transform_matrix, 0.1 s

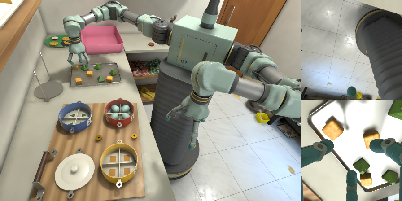R 250 -649 124, 0 1 -100, -96 26 0, 59, tips 0 -37 147, 32 19 147, -32 19 146. L 438 113 238, 0 0 -100, 0 -100 0, 142, tips 0 82 147, 71 -41 147, -71 -41 147. Base. Camera 870 133 732, -67 -29 -69, -48 87 10
right matrix: -0.264 -0.965 -0.003 0.250 -0.965 0.264 0.005 -0.649 -0.004 0.004 -1.000 0.124; gripper: 0.059; thumb: 0.000 -0.037 0.147; index: 0.032 0.019 0.147; middle: -0.032 0.019 0.146
left matrix: 1.000 0.000 -0.002 0.438 0.000 -1.000 0.002 0.113 -0.002 -0.002 -1.000 0.238; gripper: 0.142; thumb: 0.000 0.082 0.147; index: 0.071 -0.041 0.147; middle: -0.071 -0.041 0.147
base: 0.000 0.000 0.000

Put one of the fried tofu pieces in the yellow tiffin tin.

right matrix: -0.281 -0.960 0.002 0.222 -0.960 0.281 -0.003 -0.708 0.002 -0.003 -1.000 0.118; index: 0.032 0.018 0.147; middle: -0.032 0.019 0.147
left matrix: 1.000 0.000 -0.001 0.438 0.000 -1.000 0.001 0.113 -0.001 -0.001 -1.000 0.238
